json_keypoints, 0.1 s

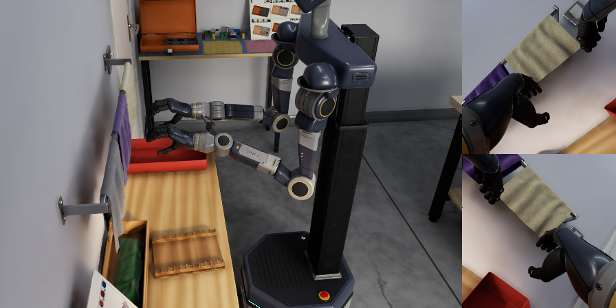R 597 -95 202, 86 3 -51, 50 16 85, 49, tips 15 15 124, 21 79 125, 4 79 125, -12 80 122, -27 82 110. L 598 86 206, 86 -4 -51, -50 17 -85, 49, tips 15 -15 124, 21 -79 125, 4 -79 125, -13 -80 121, -28 -82 109. Base. Camera 511 1484 1057, -11 -83 -54, -99 12 1
{"right": {"points": [493.5, -98.5, 263.0, 579.6, -100.4, 172.5, 614.1, -89.4, 231.7], "thumb": [15.3, 14.6, 124.1], "index": [21.1, 79.0, 124.8], "middle": [3.8, 79.1, 125.0], "ring": [-12.2, 80.1, 121.6], "little": [-27.4, 82.0, 109.6]}, "left": {"points": [494.9, 90.3, 267.1, 580.8, 91.4, 176.4, 615.3, 79.9, 235.6], "thumb": [15.0, -14.6, 124.3], "index": [20.9, -78.7, 124.8], "middle": [4.3, -79.4, 124.9], "ring": [-12.9, -79.8, 121.1], "little": [-27.9, -81.7, 108.9]}, "base": [0.0, 0.0, 0.000]}

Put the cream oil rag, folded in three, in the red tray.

{"right": {"points": [491.8, -94.5, 262.6, 585.0, -99.6, 179.6, 614.7, -87.1, 241.4], "thumb": [15.4, 14.4, 124.1], "index": [21.1, 79.2, 124.8], "ring": [-12.2, 80.2, 121.7], "little": [-27.3, 82.2, 109.6]}, "left": {"points": [492.0, 91.3, 265.2, 585.6, 95.2, 182.5, 614.9, 82.5, 244.6], "thumb": [15.2, -14.4, 124.3], "index": [20.9, -78.9, 124.8], "middle": [4.4, -79.5, 124.9], "ring": [-12.9, -79.9, 121.1], "little": [-27.8, -81.8, 108.9]}, "base": [0.1, 0.2, 0.000]}
